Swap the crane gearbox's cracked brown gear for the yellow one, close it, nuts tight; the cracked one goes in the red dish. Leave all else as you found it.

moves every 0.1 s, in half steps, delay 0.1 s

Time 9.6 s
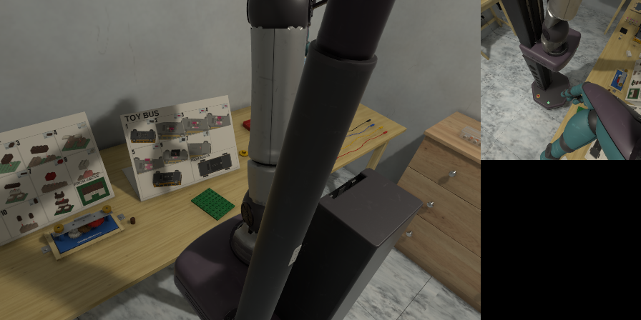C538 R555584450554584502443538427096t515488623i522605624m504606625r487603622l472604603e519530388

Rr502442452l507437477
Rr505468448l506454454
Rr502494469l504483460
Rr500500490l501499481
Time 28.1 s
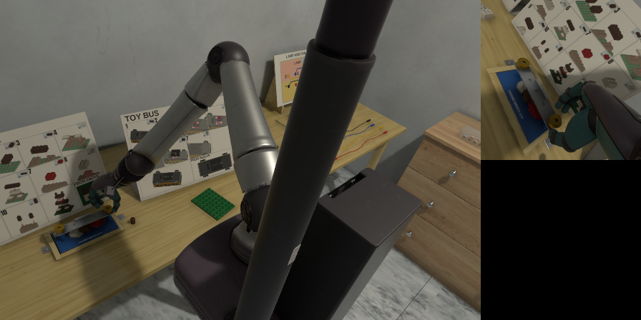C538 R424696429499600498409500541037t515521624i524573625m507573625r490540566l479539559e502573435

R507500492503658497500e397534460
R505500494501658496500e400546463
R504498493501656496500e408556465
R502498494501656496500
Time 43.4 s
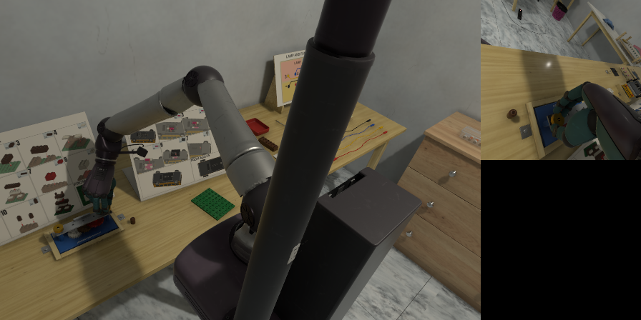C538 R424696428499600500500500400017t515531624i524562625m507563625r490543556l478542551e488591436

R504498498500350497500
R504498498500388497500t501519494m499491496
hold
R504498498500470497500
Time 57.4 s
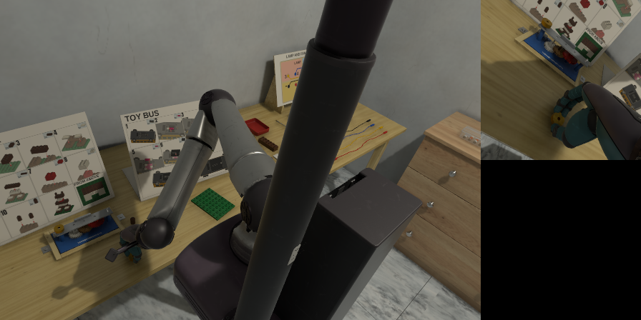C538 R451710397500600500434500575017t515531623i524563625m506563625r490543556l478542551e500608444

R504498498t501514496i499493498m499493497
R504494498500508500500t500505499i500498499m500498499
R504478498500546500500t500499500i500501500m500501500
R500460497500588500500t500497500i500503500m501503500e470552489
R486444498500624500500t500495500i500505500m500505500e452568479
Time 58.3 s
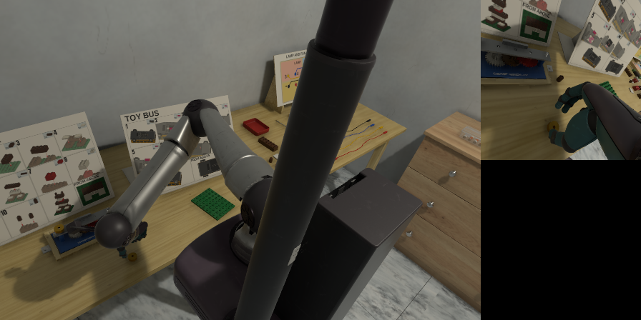C538 R445700398500600500511500599039t515520624i524574625m506574625r490542559l478540554e490614439

R382448513500652497500l500500503
R378452515500650500500r500500502l500500502
R377460519500650500500
R378470521500648500500r500500502
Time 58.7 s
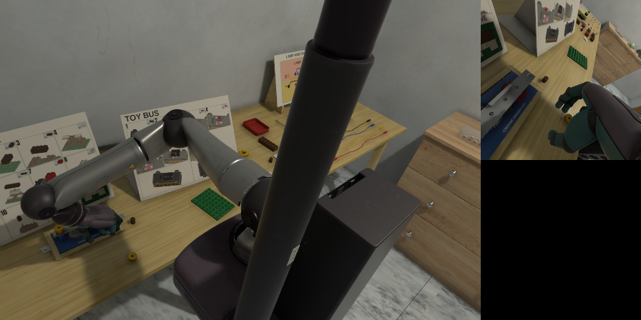C538 R427693400500600500580500560040t515519624i524574625m506574625r490541563l478539558e477619431

R382482522500650500500r500500502l501500501e414450416
R391490521500650500500
R398494519503650503500r500499501e431440421
R413502517502652504500e461486453
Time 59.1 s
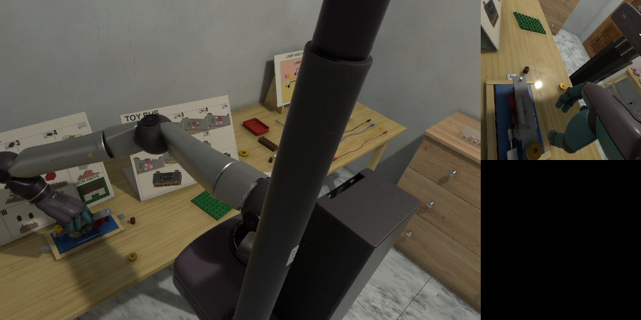C538 R409690403502600500599498486040t515519624i524574625m506574625r490541565l479539559e465617419

R434516514502650504500e495510496
R458530511502650504500e547526552
R481536510500644503500
R495528506499606502500
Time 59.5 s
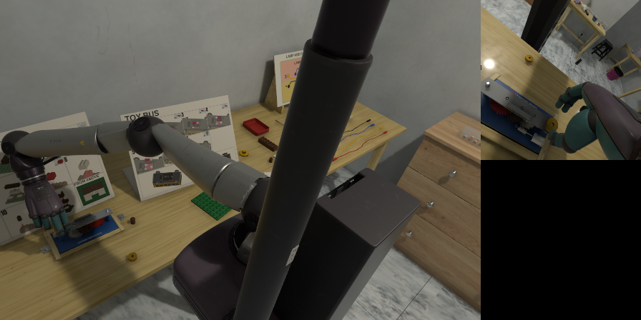C538 R399693405501600500559500419040t515519624i524574625m506574625r490540566l479539559e462616415

R502514504499564502500
hold
hold
hold
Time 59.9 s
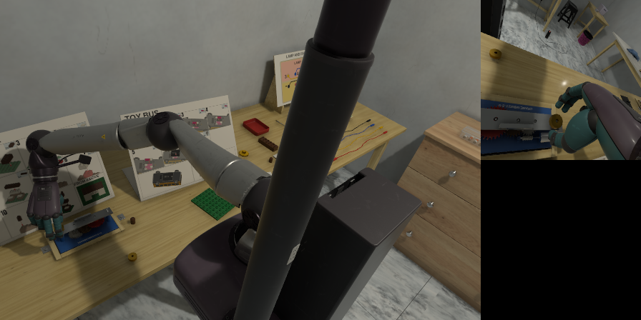C538 R398696405501600500526500403040t515519624i524574625m506574625r490540566l479539559e470618425

hold
R503500503t500505500i500495500m500495500
R502502504t500511500i500489500m500489500
R502502504500498500500i500489500m500489500
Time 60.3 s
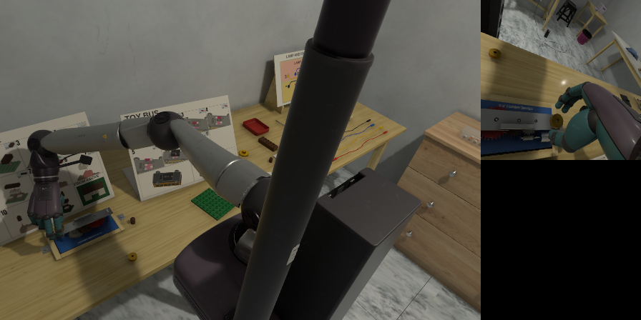C538 R398696406500600500525500403035t515522624i524572625m506572625r490540566l479539559e471618426

Rt500500501i499500500m499500500
R503500500500496500500t501503499i499499499m500499499r500500499l500500499
R503500500500496500500t501509498i499497499m500496498r500500497l500500497
R503498500500492500500t501516496i499491499m500491498
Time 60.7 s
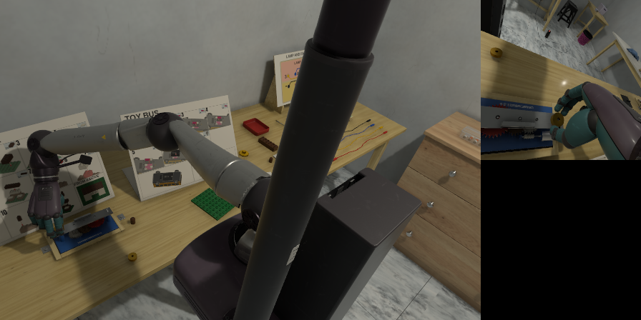C538 R398697406500600500526500404023t515528624i523566625m506566625r490540565l479539559e471619425

R503498500500488500500t501514496i500493499r500500497l501501497
R503496500500474500500t501514496i500493498m500492498r500500497l501501498
R501496498502456501500t501515496i499492498m500491497l501501498
R501496498502422501500r500500497l500500498
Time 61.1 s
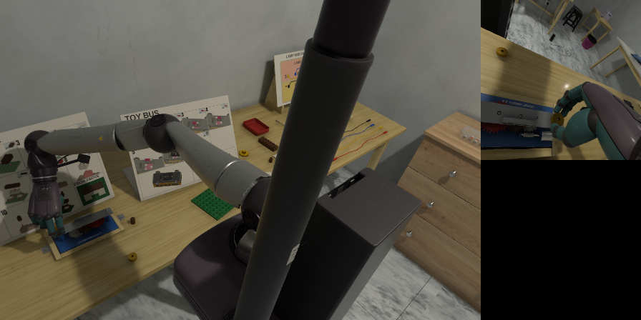C538 R398697406501600500534499406018t516531624i524562625m506564625r490540561l479540555e469619424

R501496498502388501500t500516495l500500498
R504498498500362500500t500517494i499492497m499490496r500501497l500500498
R504498498500348500500l500501498
R506498500500342500500
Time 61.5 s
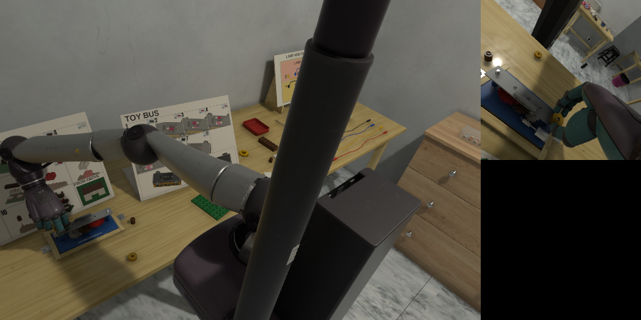C538 R398697406499600500579501439017t517531624i524562625m506563625r490540558l478540553e459620411

R506498500501340498500t500518494m500492497r500501499l500501499
R506498500501340498500
R506498500501340498500
R504498498501340498500t499518494r500501499
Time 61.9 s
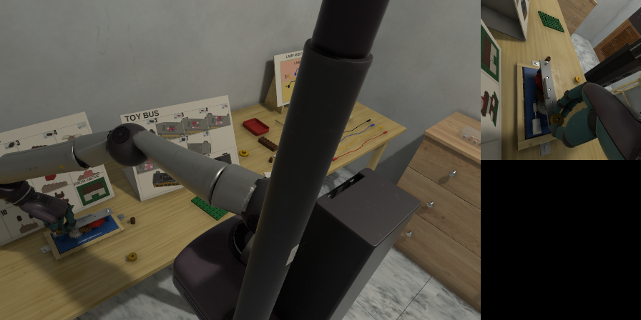C538 R398697406499600499598501518017t517530624i524562624m506563625r490541557l478542551e454615404

R505498497503340500500
R505498497503340500500
R505498497500340500500
R507498495500340500500
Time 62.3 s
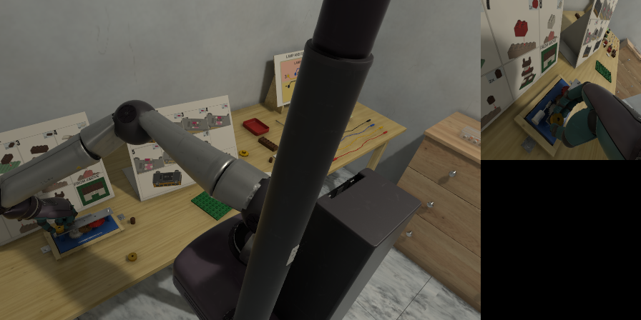C538 R398697406500600500552500586017t517531624i524562624m506563625r490542556l478542551e457603408

R508498497500340500500
R508500497500340500500
R508500497500340500500
R508498499500340500500
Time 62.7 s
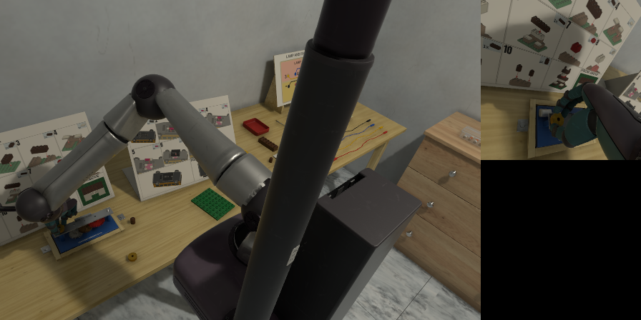C538 R398697406500600500471500596017t516531624i524562624m506563625r490542556l478542551e465590415

R510498501499342502500
R510498501499342502500
R510500501499344502500t498518494r499501499
R510500501499348502500
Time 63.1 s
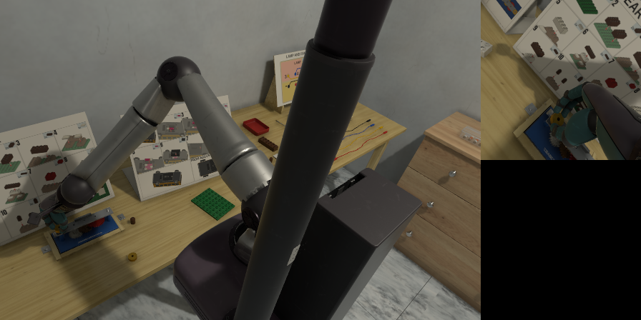C538 R398697406501600500409501542017t517531624i524562625m506563625r490542556l478542551e477581424

R509498502499352502500
R507498504499350502500
R507498504499348502500
R506498502497344500500e443550471
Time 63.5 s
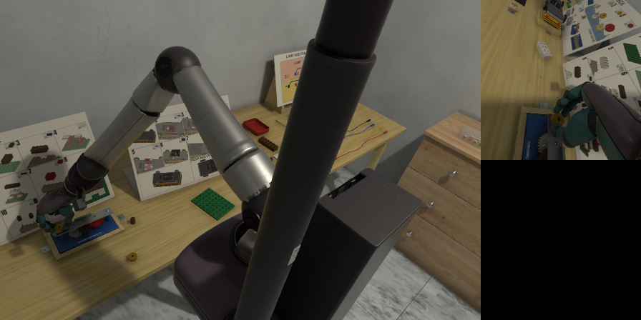C538 R398697406500600501406500465017t515531624i524562624m506563625r489543556l478542551e477574420

R509498502498342499500
R507498501500340497500
R507498501500340497500
R507498501500342497500
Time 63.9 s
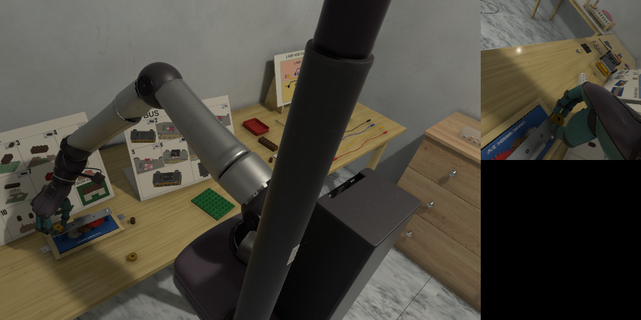C538 R398697406499600500463500407017t515531624i524562624m506564625r489543556l478542551e468583416

R507498501500342497500
R506498500501342498500
R506500500501344498500
R506498500500376497500
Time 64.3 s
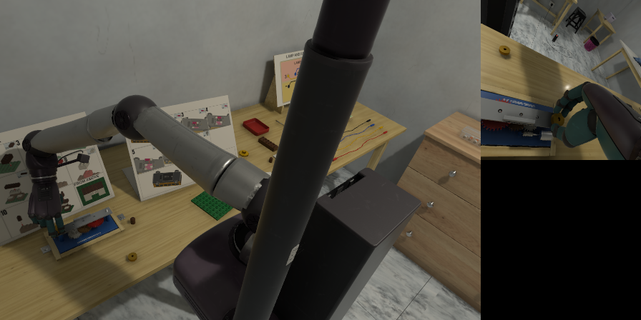C538 R398697406498600500545501411017t514531624i524562624m506564625r489543556l478542551e457600408

R506498500501420496500
hold
hold
hold
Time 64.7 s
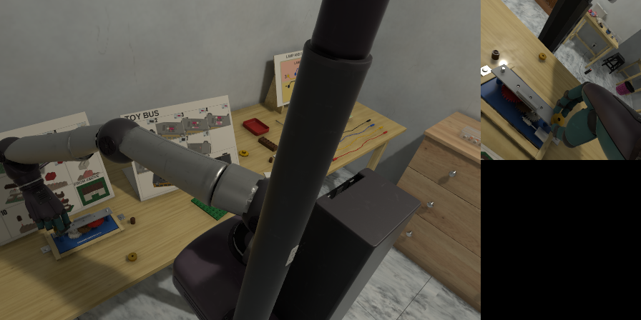C538 R398696406500600500579500439017t514531624i524561624m506564625r489543556l478542551e451609398

hold
R504496498500502500500t501516495i498494498
R504494498500510500500t500507498i499497499m500496498
R504494498500532500500t500499500i500501500m500501500
R504494498500562500500t500498500i501503500m500503500e519470536
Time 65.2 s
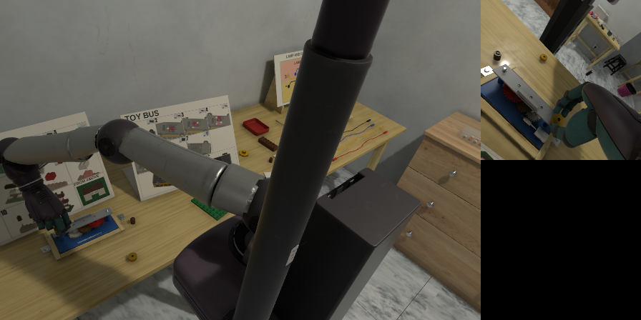C538 R398696406500600500579500439017t514530624i523562624m506564625r489543556l478542551e451609398

R504494498500598500500t500496500i500505500m500505500
R504494501500626500500t501493500i500509500m500508500r500499502l500499502
R504496501499644502500t501492500r500498506l500500503e563400577
R506496502499654502500t501495500r500499505l500499504
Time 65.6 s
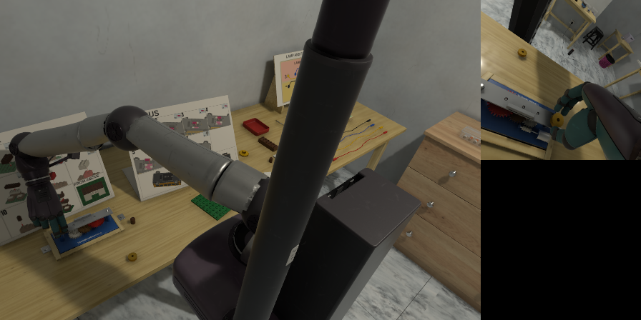C538 R398696406500600501548500412028t514525624i524567625m506569625r490543556l478541552e455602405

R506496502497658500500i500502500m501501500r500499503
R507496504497660500500i500501501r500500502l501498504
R506496502497660500500r500500502
R506498502500658500500r500500502l501499503e564414521
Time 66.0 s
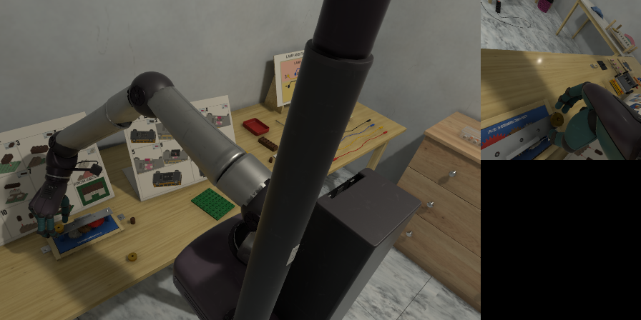C538 R398696406500600500469500405038t515520624i524573625m506573625r490541561l478540556e466586415

R507498501500656500500r500500502
R509498502501654498500r500500502
R511500502501650498500r500500502l500500501
R511498502501648498500e542526553
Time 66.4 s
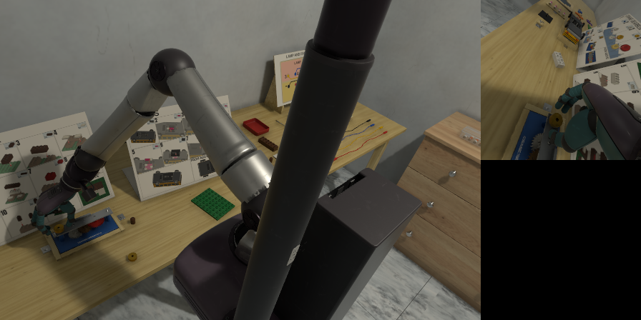C538 R397696406499600499409499459038t515520624i524573626m507573625r490541564l479539559e475575418

R511498499501648498500r500499501e511540533
R507494498501650498500e471538496
R504496495500654500500
R502498494501656498500e423542448
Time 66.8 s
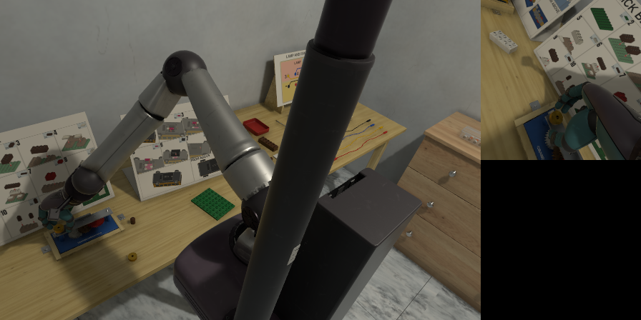C538 R398696406500600499406501535038t515520624i524573626m507573625r490540566l478539560e479579424

R504498495503658500500
R504498495503658497500
R504498495503658497500
R504498495501658496500
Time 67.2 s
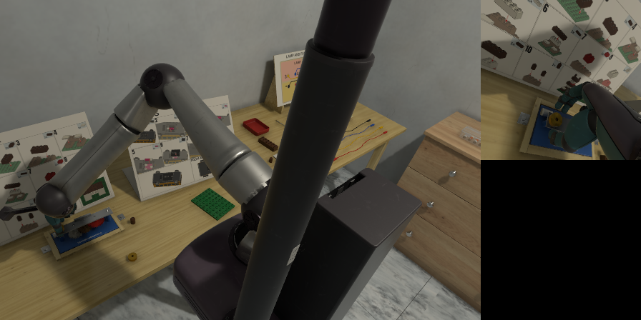C538 R398696406499600499463501593038t515520624i524573626m507573625r490540566l478539560e468585416

R504498495500658497500
R504498495500658497500
R503498497500658497500
R503498497500656497500
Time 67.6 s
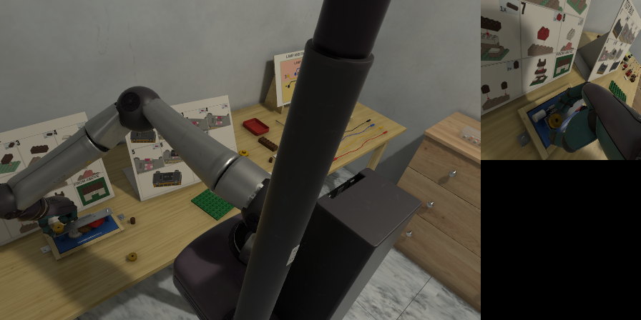C538 R398696406499600499544501590038t515520624i524573626m507573625r490540566l478539560e458596408

R501498498500656497500
R503498500500656497500
R503498500498656499500
R504498501498656499500
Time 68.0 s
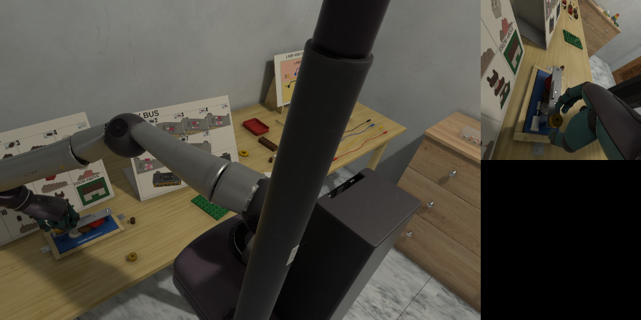C538 R398696406500600500596500527038t515520624i524573626m507573625r490540566l478539560e453610402

R503496500498656499500
R503496500498656499500
R502498501500656500500e575510611
R504500501500654500500
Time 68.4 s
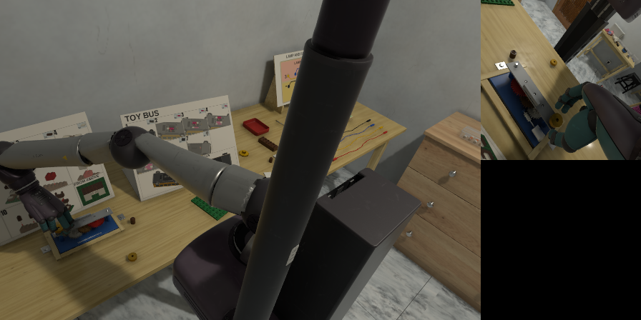C538 R398696406500600500585500447038t515520624i524573626m507573625r490540566l478539560e456618407

R504500501497624500500
R504496498497580500500
R503496497
hold
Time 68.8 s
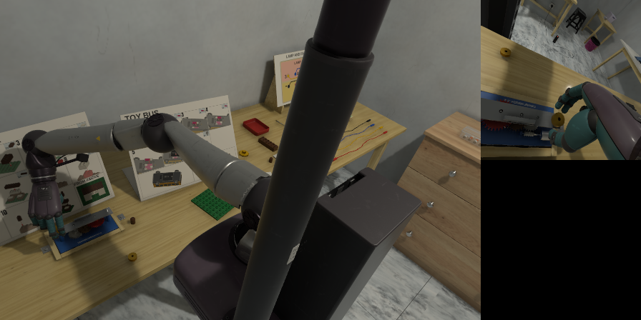C538 R398696406501600500531500405038t515520624i524573626m507573625r490540566l478539560e469618424

hold
hold
Rt500502501i500497500m500498501
R502500501t500511501i500489500m500489501
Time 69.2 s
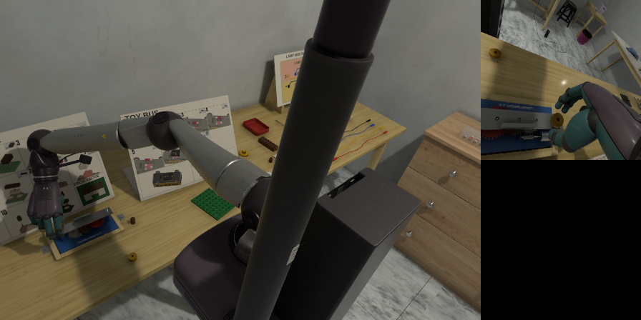C538 R398696406501600500525500403038t515520624i524573626m507573625r490540566l478539560e471618425

R502500501500498500500t500511500i500494500m500489500
Rt500506500i500494500m500493500
R503500500500496500500t500501499m500498499
Rt501508498i499495499m499495498r500501499l501500499
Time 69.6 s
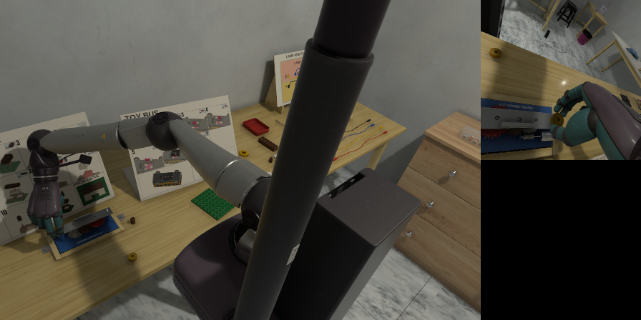C538 R398696406501600500526499403021t515529625i524565626m507564626r490540566l478539560e470618425

R503500500502492501500t501516495i499493497m499492496r500500497l501500497
R503498500502488501500t502519494i498491497m499490496
R503496500500474500500m500490496r500500497l501500497
R501496498500456500500t501515495i499493498r500500497l501501497
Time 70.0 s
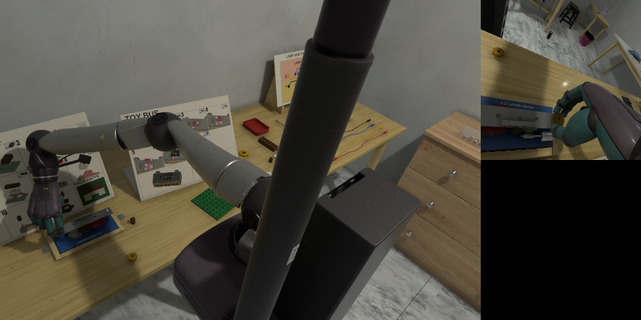C538 R398697406500600500529500404017t515531624i524562625m506564625r490540563l479539557e470618424

R503496497500420500500t500512496i500494498m500492497
R503496497499386502500r500500497l500500498
R504496498500362500500t499514496r500501497l500500498
R504496498500348500500t499517495i499493498m500491497l500500498
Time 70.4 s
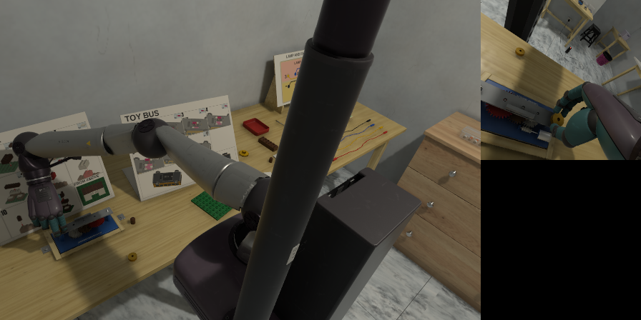C538 R398697406500600500559500419017t516530624i524561625m506563625r490540560l479540554e462620416

R506496500501344498500t499519494i498492498m500490496r500501498l500501498
R506498500501342498500r500501498
R506498500501340498500l500501499
R504498498501340498500r500501499l500501499
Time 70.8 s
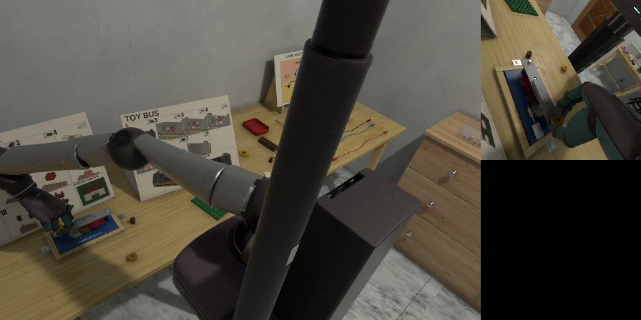C538 R398697406499600500599501487017t516530624i523561625m507563625r490541557l478540552e454617403

R504498498500340500500
R505498497500340500500
R505498497500340500500r499501499
R507498495502340501500
